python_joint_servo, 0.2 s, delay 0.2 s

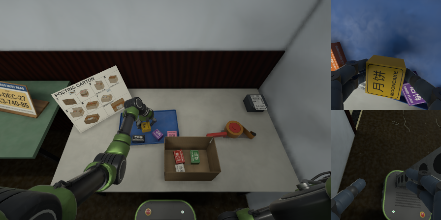R joints -106 -58 125 30 -100 -13, -36 -286 115, -59 2 -81, -19 97 15, 67, tips 0 -43 145, 12 41 146, -12 41 147. L joints -6 22 63 31 -75 105, 601 126 74, -4 13 -99, 24 -96 -13, 52, tips 0 35 145, 12 -34 147, -12 -35 147. Torso joints 724. Base. Head 0 55. Camera 105 -1 959, 57 0 -82, 0 -100 0
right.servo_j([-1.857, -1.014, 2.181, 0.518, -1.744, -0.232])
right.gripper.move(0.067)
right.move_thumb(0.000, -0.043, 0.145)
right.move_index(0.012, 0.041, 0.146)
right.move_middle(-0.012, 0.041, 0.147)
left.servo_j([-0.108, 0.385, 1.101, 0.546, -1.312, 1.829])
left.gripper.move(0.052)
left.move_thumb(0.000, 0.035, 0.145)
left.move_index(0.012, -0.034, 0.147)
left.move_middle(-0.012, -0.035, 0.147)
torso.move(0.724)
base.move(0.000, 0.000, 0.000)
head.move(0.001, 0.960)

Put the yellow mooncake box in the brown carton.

right.gripper.move(0.068)
right.move_index(0.012, 0.042, 0.146)
right.move_middle(-0.012, 0.042, 0.147)
left.servo_j([-0.200, 0.384, 1.297, 0.547, -1.529, 2.010])
left.gripper.move(0.037)
left.move_thumb(0.000, 0.024, 0.143)
left.move_index(0.012, -0.026, 0.146)
left.move_middle(-0.012, -0.026, 0.146)
head.move(0.003, 0.960)
